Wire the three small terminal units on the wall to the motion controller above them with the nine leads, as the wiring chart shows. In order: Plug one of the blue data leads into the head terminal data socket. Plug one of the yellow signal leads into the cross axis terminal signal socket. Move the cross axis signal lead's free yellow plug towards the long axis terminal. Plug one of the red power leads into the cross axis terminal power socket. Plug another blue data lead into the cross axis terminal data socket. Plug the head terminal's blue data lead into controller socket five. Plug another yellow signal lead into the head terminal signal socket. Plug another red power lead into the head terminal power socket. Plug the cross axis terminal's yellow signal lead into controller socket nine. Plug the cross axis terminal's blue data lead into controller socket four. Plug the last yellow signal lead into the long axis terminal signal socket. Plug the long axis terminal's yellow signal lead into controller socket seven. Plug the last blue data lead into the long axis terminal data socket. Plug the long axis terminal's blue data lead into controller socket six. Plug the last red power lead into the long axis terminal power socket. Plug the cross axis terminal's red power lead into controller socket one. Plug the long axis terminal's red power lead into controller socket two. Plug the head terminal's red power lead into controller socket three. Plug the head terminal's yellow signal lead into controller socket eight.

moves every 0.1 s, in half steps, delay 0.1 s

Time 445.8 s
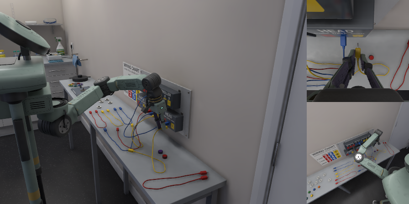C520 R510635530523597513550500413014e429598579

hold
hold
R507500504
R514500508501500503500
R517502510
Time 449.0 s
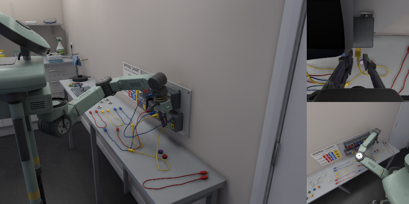C520 R516635534522597513550500413028e432598577

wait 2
R497486498
R490468494
R472448480502500497500
R454438463503502495500
R447448431502506497500
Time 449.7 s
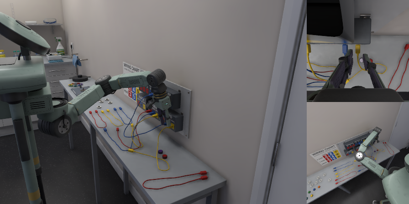C520 R513629532523596513550500413028e431595577

R450468405501510498500e515478481
R460488383499514502500e539484467
R475496376498516503500
R509500381498518503500
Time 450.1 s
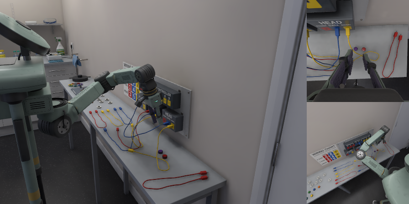C520 R503622514526596513544500410028e433590573

R544504389498520503500
R578506411498518503500
R603506431499518502500
R618508449498516499500
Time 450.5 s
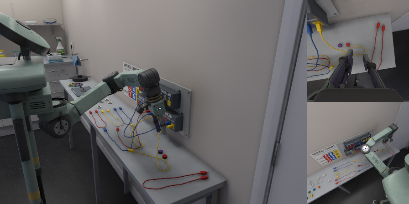C520 R510622492524597509532501405028e448587559

R621514460498516499500
R616522469498514499500
R612534471499514497500
R591550477500512496500
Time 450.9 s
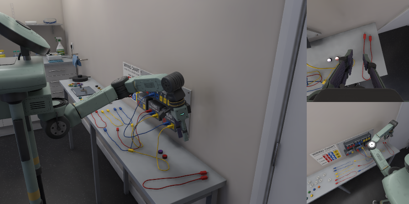C520 R534624482523597505521500402028e460590543

R567560483500510496500
R544560490499506497500
R531552494501504498500
R518538496
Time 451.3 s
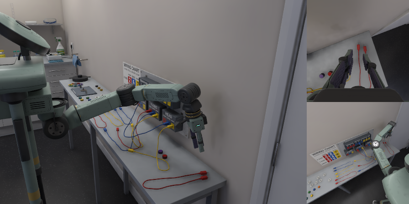C520 R549635478524597504515500401028e467596533

R512526500499502497500
R506512501
hold
R500500500500500500500
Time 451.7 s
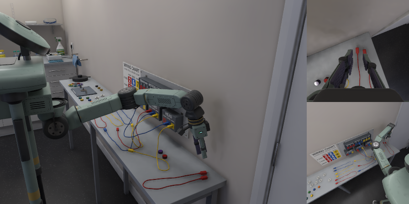C520 R552641478525597503513500401028e468600533

R500500500
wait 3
R497512501500496500493
R497530501500494500500
R497554501500494500500
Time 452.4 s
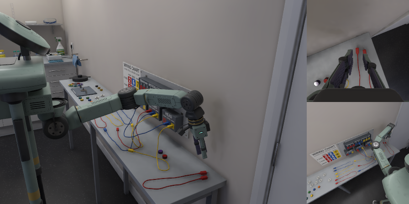C520 R551642478525597503514500401028e468600533

R497568501500494500500
R496574503
R498566499
R498554499
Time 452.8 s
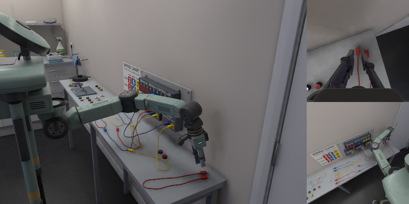C520 R551655478525597504518500402021e468605535

R498540499e502524505
R499528502e503520502
R502518501
R500508500
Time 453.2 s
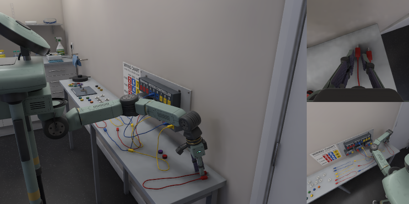C520 R551664478525597505518500402021e469610536

R500504500
hold
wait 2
R500504500500500500479
hold
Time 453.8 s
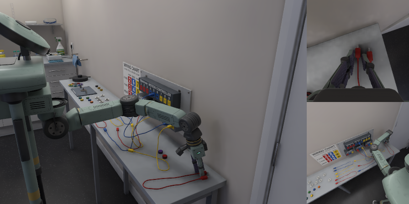C520 R551665478525597505518500402021e469611536

hold
hold
hold
hold
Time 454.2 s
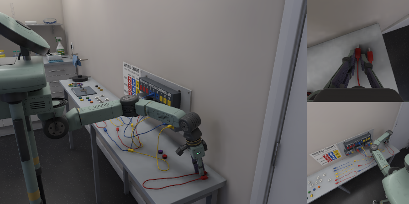C520 R551665478525597505518500402014e469611536

hold
hold
hold
hold
R501484498500500500500
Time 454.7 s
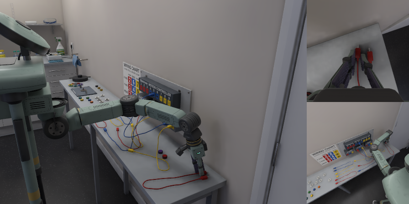C520 R551665478525597505518500402014e469611536

R498464499
R492430502
R481404505500498500500
R467386509501498498500
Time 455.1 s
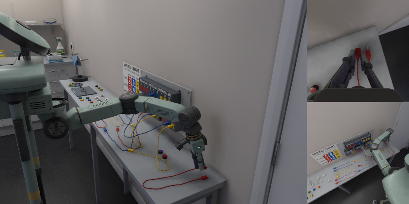C520 R550655478526597505518500402014e468607536

R453386515501496498500
R435392521501494498500
R422404529501494498500
R406418537501492498500e449456558
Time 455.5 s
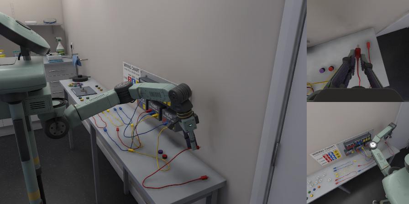C520 R539632482528596506521500402014e463595541

R395428544501490498500e442464566
R390440549501488498500
R392450550501488498500
R388456557503488499500
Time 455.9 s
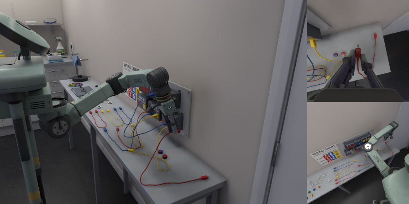C520 R517618491530595508528500404014e451587555

R391464563502488501500
R396478575501486503500
R404490586499486506500
R414506596498486508500
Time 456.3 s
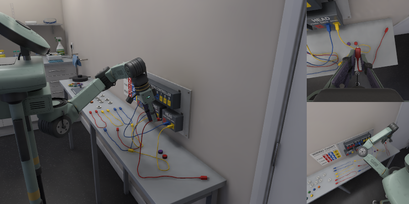C520 R496611504531594512536500407014e435583568

R425520605498486508500e393518564
R448542609498486508500e395524556
R474558607498486508500e412534547
R512572594497490505500e435524530
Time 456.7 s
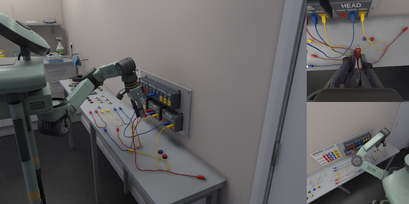C520 R482617526525596513545500411014e414587582

R540578580499494502500e464524519
R556568568502496501500e497526510
R562550553
R560530540
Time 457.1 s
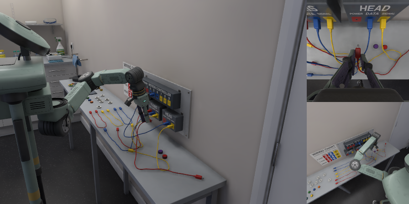C520 R490631541522597513549501413014e406594586

R553514532
R538504522
R527502513
R515500506
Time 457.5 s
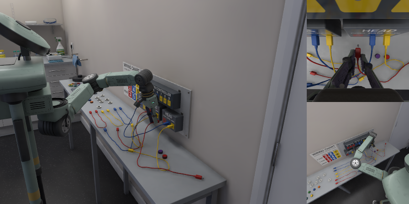C520 R500635547522597513549501413014e411596586

hold
hold
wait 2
R507502504498498499500
R514504508
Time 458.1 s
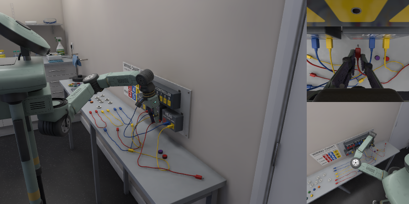C520 R501634548522597513549501413014e412596586

R517504510
R516500509500498500500
R514500508
R510500506
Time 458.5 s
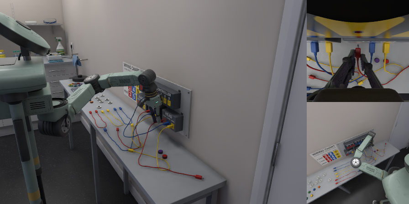C520 R504635550522597513550500413014e414597585

R509500505
hold
hold
hold
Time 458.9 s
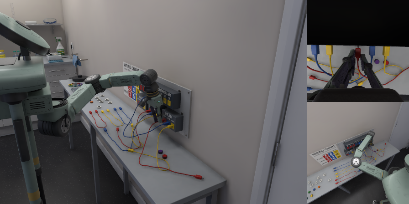C520 R505635550522597513551500414014e415597585

hold
R510500506502500497500
R516502509
R517502510501500494500
R516502509
hold
